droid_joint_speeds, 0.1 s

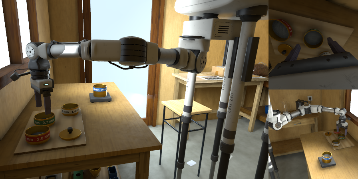R joints -26 98 98 67 -100 -86 -63, 874 -79 81, 0 0 -100, 38 -92 0, 94. Torso joints 613. Base. Camera 792 731 370, -34 -90 -27, -94 35 3

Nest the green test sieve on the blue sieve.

[0.00, -0.09, 0.12, 0.03, 0.04, 0.16, -0.02, 0.15, 0.001, 0.000, 0.000, 0.00]
